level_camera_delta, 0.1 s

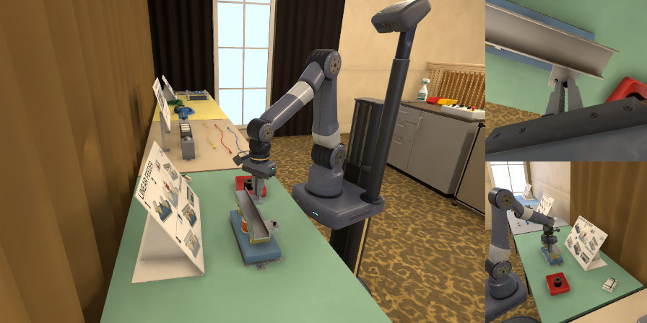R 60 467 864, 0 100 0, -75 0 66, 9. Base. Camera 586, 1 38 93, 100 -2 0

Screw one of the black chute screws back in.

R500500500500500500513 B500500500
